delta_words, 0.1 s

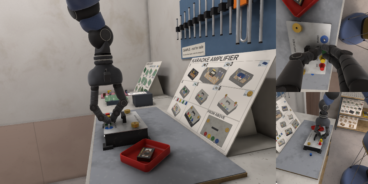R -109 167 559, 0 100 1, -98 0 -21, 0, tips 0 -12 175, 15 6 176, -15 12 178. Base. Camera 252, -1 16 99, 100 7 0

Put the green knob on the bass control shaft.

R right 1 up 1 near 1 tipaway 0t500507497i500499499m500493497 B500500500
